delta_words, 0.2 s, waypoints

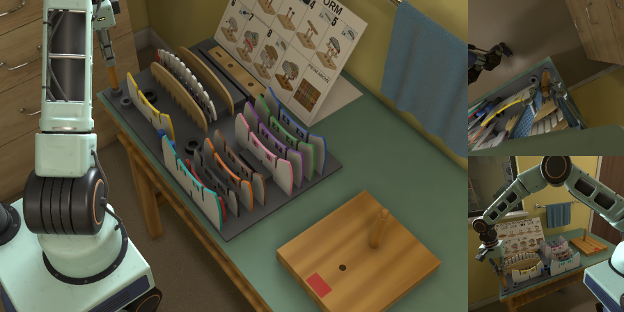R -329 1048 1116, 0 100 0, -37 0 93, 20. Base. Camera 1195, -1 80 61, 100 1 0

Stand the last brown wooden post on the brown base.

R up 27 near 1 close 20
